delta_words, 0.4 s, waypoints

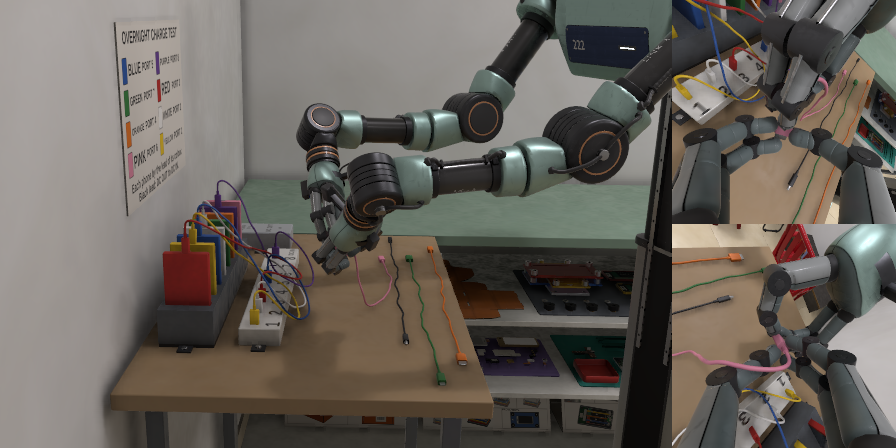R 2 371 1199, 14 71 -69, -41 -59 -69, 1, tips 0 -12 145, 12 10 147, -12 2 146. L 18 395 1186, -16 70 70, 78 -34 52, 8, tips 0 13 129, 12 -14 131, -12 -9 131. Base. Camera 1398, 0 27 96, 100 -1 0

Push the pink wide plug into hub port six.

R right 1 down 2 near 1 tipaway 0 open 1t500529483i500474486m500479487 L left 1 close 8t500492495i500513492m500502499 B500500501
